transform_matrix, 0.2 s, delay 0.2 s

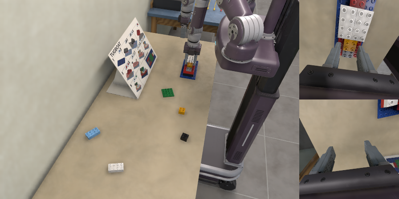R 351 -368 132, -1 0 -100, -1 100 0, 72. L 264 -126 83, -1 0 -100, -100 -2 1, 40. Base. Camera 196 1093 954, 18 -68 -71, -96 -27 2
right matrix: -1.000 -0.011 -0.006 0.351 -0.011 1.000 0.004 -0.368 0.006 0.004 -1.000 0.132; gripper: 0.072
left matrix: 0.021 -1.000 -0.006 0.264 -1.000 -0.021 0.003 -0.126 -0.003 0.006 -1.000 0.083; gripper: 0.040
base: 0.000 0.000 0.000

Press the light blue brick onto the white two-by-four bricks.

right matrix: -1.000 -0.011 -0.006 0.351 -0.011 1.000 0.002 -0.367 0.006 0.002 -1.000 0.132
left matrix: -0.055 -0.998 -0.008 0.293 -0.998 0.055 0.005 -0.054 -0.004 0.009 -1.000 0.100; gripper: 0.053
